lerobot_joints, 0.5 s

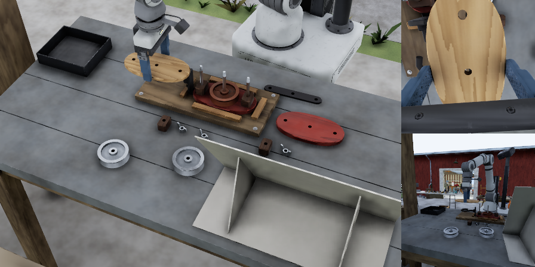R joints 13 16 100 0 65 -113, 541 -111 982, 0 0 -100, 99 17 0, 93. Torso joints 387. Base. Camera 1413 615 1932, -56 -39 -73, -53 84 -4
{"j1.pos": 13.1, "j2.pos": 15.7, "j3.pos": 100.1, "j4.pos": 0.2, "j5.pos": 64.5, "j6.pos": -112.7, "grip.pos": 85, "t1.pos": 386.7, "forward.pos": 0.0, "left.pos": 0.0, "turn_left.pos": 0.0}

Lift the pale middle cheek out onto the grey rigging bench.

{"j1.pos": 20.3, "j2.pos": 29.2, "j3.pos": 85.0, "j4.pos": -0.1, "j5.pos": 65.8, "j6.pos": -119.8, "grip.pos": 74, "t1.pos": 386.7, "forward.pos": -0.1, "left.pos": 0.0, "turn_left.pos": 0.0}
